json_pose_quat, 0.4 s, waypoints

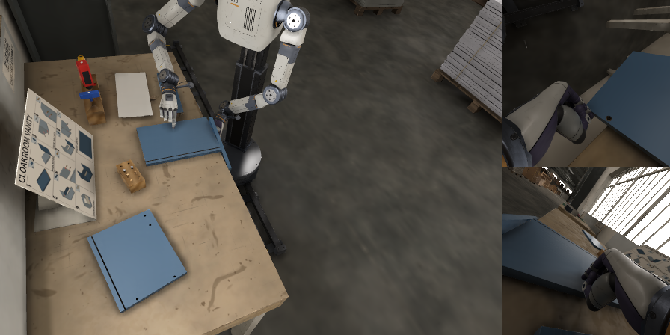R 523 -96 873, 39 28 -88, 71 51 48, 0, tips 21 44 80, 16 57 127, 6 44 75, -10 41 66, -23 39 60. L 369 -4 696, 96 -26 10, -18 -31 93, 0, tips 21 -43 80, 19 -39 121, 6 -44 75, -10 -40 66, -22 -39 60. Base. Camera 1385 538 1888, -63 -16 -76, -43 89 16
{"right": {"position": [0.523, -0.096, 0.873], "rotation": [0.112, 0.441, 0.863, 0.221], "gripper": 0.000, "thumb": [0.021, 0.044, 0.080], "index": [0.016, 0.057, 0.127], "middle": [0.006, 0.044, 0.075], "ring": [-0.010, 0.041, 0.066], "little": [-0.023, 0.039, 0.060]}, "left": {"position": [0.369, -0.004, 0.696], "rotation": [0.500, 0.597, 0.307, 0.547], "gripper": 0.000, "thumb": [0.021, -0.043, 0.080], "index": [0.019, -0.039, 0.121], "middle": [0.006, -0.044, 0.075], "ring": [-0.010, -0.040, 0.066], "little": [-0.022, -0.039, 0.060]}, "base": [0.000, 0.000, 0.000]}

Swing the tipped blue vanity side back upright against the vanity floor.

{"right": {"position": [0.525, -0.100, 0.850], "rotation": [0.104, 0.447, 0.866, 0.200], "thumb": [0.022, 0.045, 0.081], "index": [0.020, 0.035, 0.119], "middle": [0.006, 0.043, 0.075], "ring": [-0.010, 0.040, 0.067]}, "left": {"position": [0.376, 0.003, 0.687], "rotation": [0.494, 0.601, 0.312, 0.546], "thumb": [0.021, -0.044, 0.080], "index": [0.013, -0.075, 0.128], "middle": [0.006, -0.043, 0.075], "little": [-0.022, -0.039, 0.059]}}
